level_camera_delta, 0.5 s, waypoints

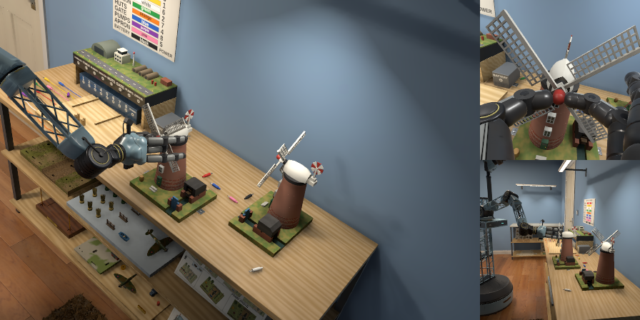R -123 858 1235, 56 16 81, 82 -17 -54, 13, tips 0 -22 158, 30 101 174, 0 15 160, -30 100 173. Base. Camera 1106, 11 58 80, 98 -18 0

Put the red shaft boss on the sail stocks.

R504501503500500500487t500503498i500500500m500496498r500499500 B500500500
